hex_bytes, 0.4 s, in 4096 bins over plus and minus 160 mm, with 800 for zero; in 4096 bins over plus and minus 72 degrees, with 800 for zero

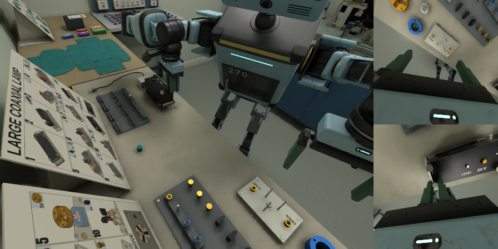R -41 409 619, 0 100 -1, -52 1 86, 13. L 275 300 177, 0 100 0, -85 0 52, 110. Base. Camera 1349, 4 70 71, 100 -6 0

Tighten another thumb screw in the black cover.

7FF7FC8017FD7FEDAEFF7800800800800800800000800800800
